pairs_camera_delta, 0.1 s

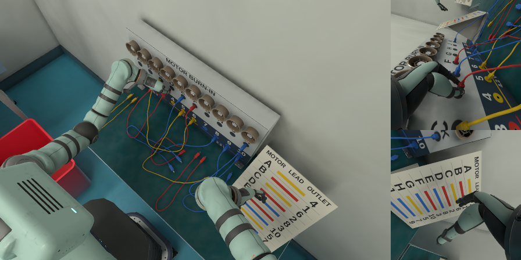R 168 244 770, 32 78 54, 79 -54 31, 81, tips 13 -10 103, 18 89 104, 3 90 105. L -123 -167 1078, 47 13 87, -80 -35 48, 2, tips 11 -29 105, 14 -49 107, 5 -38 53. Base. Camera 1075, 4 -45 -89

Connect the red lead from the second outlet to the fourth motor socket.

R: position x=+0 y=+0 z=+0 thumb thumb_x=+0 thumb_y=+0 thumb_z=+0 index index_x=+0 index_y=+0 index_z=+0 | L: position x=+2 y=-2 z=+1 grip=-2 thumb thumb_x=+3 thumb_y=-15 thumb_z=-4 index index_x=+2 index_y=+14 index_z=-5 middle middle_x=+0 middle_y=+0 middle_z=+0 | base forward=+0 left=+0 turn_left=+0.0
